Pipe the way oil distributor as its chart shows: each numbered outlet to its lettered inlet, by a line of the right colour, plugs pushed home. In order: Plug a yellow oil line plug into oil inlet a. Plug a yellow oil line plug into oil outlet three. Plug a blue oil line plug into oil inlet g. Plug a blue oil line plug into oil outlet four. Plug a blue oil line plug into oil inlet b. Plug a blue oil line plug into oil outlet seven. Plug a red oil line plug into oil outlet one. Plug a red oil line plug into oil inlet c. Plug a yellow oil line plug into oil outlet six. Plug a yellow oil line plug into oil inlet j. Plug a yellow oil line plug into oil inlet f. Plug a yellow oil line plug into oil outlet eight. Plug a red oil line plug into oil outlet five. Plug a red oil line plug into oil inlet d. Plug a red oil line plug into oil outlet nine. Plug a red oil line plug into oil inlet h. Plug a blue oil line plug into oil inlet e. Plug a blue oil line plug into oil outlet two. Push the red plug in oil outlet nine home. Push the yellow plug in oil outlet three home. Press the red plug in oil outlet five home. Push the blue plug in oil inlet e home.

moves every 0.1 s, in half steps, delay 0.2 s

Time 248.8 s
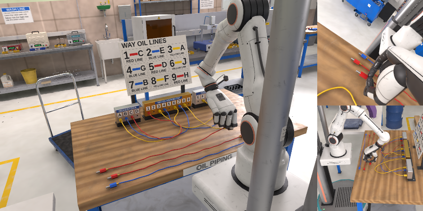C524 R573640480504600502538500407000t525556654i527576656m509562592r486558582l469558574e569510430

R494496502500496500500r500502499
R485492507500490500500t501504498i501497498r500501500
R475488513500482500500
R467486519498474501500
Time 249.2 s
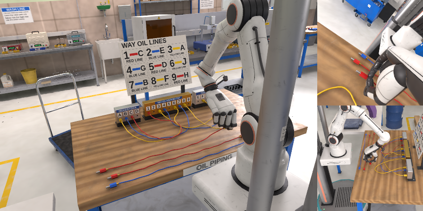C524 R572639480504600501540500408000t525556655i526576656m509564590r486560580l469559572e568510430

R459482521498466501500i500496498
R456482523498462501500t500505497i500495498
R454482524498462501500t501506497i501494498r500501499
R456484523498464501500t500507497i501494497m500500499
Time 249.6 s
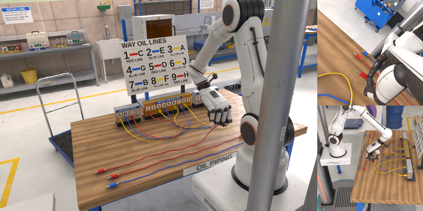C524 R564636485503600501559499419000t525556654i526576656m509564590r486561580l469559572e563511429

R454484524498462501500t501508496i502493496
R454486524500464500500t501509495i502492495
R452486525500462500500
R454486524498462501500
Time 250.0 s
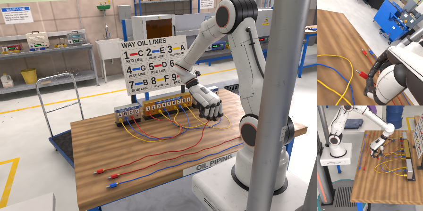C524 R553632490502600500580498440000t525556655i527576657m509564589r486561580l469559572e558512429

R454488524498462501500
R454492524500464500500
R452494525500464500500
R453496527500462500500t501508496i501493496
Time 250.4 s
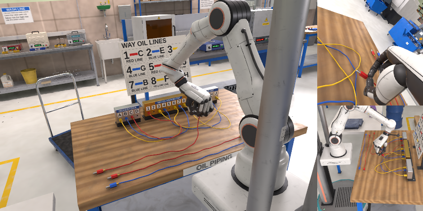C524 R543630496503600499594497465000t525556654i527576657m509564589r486561580l469559572e553513429

R455498526500462500500t501509496i501492496
R454502529498462501500
R456504532498462501500
R460506535500462500500t501509495
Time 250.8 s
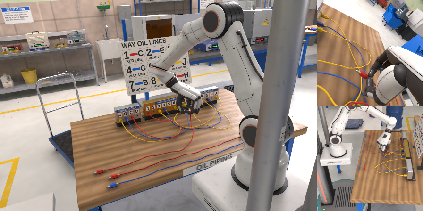C524 R532629502504600498600496494000t525556655i527576657m509564589r486561580l469559572e548515429

R464510537500462500500
R466512540500464500500
R466516547500466500500
R469520552500470500500
